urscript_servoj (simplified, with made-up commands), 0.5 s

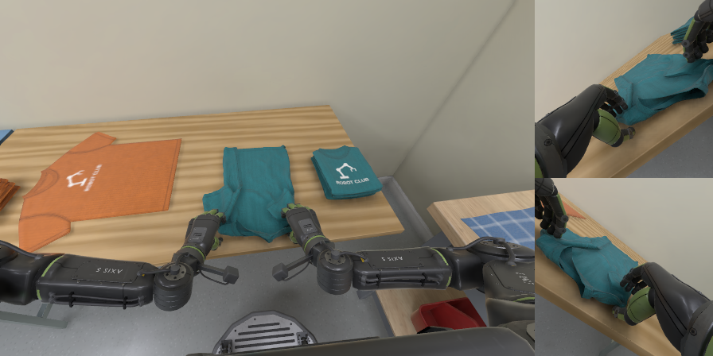R joints 36 47 -89 131 -25 -74 89, 382 -93 31, 41 12 -90, 89 14 43, 41, tips 15 18 124, 21 76 125, 4 72 125, -12 72 122, -28 75 109. L joints 55 47 -110 132 -23 -78 105, 382 103 31, 40 -14 -90, -90 12 -42, 37, tips 15 -20 124, 21 -73 124, 4 -72 125, -13 -70 122, -28 -72 110. Torso joints 428. Base. Head -5 50. Camera 98 -7 592, 64 -6 -77, -9 -100 0
right: servoj([0.6281, 0.8158, -1.5458, 2.2856, -0.4428, -1.2855, 1.5596])
right: rq_move(147)
right: set_thumb([0.015, 0.018, 0.124])
right: set_index([0.021, 0.076, 0.125])
right: set_middle([0.004, 0.072, 0.125])
right: set_ring([-0.012, 0.072, 0.122])
right: set_little([-0.028, 0.075, 0.109])
left: servoj([0.9645, 0.8208, -1.9177, 2.2953, -0.4100, -1.3555, 1.8339])
left: rq_move(156)
left: set_thumb([0.015, -0.020, 0.124])
left: set_index([0.021, -0.073, 0.124])
left: set_middle([0.004, -0.072, 0.125])
left: set_ring([-0.013, -0.070, 0.122])
left: set_little([-0.028, -0.072, 0.110])
set_torso([0.428])
set_base([0.000, 0.000, 0.0000])
set_head([-0.0877, 0.8721])

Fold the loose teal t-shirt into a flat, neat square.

right: servoj([0.6257, 0.8262, -1.5390, 2.3414, -0.4334, -1.3245, 1.5354])
right: rq_move(143)
right: set_thumb([0.015, 0.018, 0.125])
right: set_index([0.021, 0.076, 0.126])
right: set_middle([0.004, 0.076, 0.125])
right: set_ring([-0.013, 0.076, 0.121])
right: set_little([-0.028, 0.078, 0.109])
left: servoj([0.9644, 0.8360, -1.9111, 2.3488, -0.4046, -1.3876, 1.8100])
left: rq_move(157)
left: set_index([0.021, -0.072, 0.125])
left: set_ring([-0.012, -0.073, 0.121])
left: set_little([-0.027, -0.075, 0.110])
set_head([-0.0898, 0.8716])
